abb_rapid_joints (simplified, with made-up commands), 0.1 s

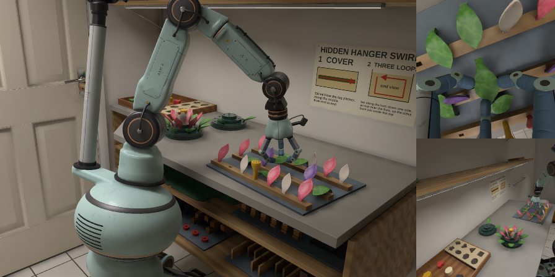R joints 60 7 120 21 41 82, 217 -358 54, 13 -9 -99, -91 -41 -8, 39, tips 0 -27 132, 24 14 133, -24 14 132. Torso joints 167. Base. Camera -830 -818 499, 77 55 -32, 59 -81 2
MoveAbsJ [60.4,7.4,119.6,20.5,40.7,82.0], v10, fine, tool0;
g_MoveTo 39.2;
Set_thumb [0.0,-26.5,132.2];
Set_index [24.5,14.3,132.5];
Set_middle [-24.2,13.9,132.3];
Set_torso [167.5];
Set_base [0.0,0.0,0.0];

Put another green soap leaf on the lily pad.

MoveAbsJ [60.6,7.1,119.4,20.3,41.2,82.1], v40, fine, tool0;
g_MoveTo 24.1;
Set_thumb [0.0,-25.3,132.0];
Set_index [20.3,12.1,130.2];
Set_middle [-20.2,12.5,129.9];
Set_base [0.0,0.2,0.0];
